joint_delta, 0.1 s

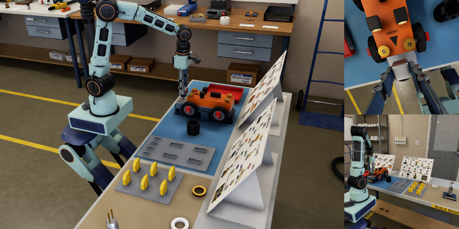R joints 4 8 35 111 -5 63 34, 381 196 139, -1 1 -100, 0 -100 -1, 37. Torso joints 245. Base. Camera 883 -1155 848, -33 79 -51, 93 37 -3

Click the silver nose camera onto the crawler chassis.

R498503500499495500503490 B500500500
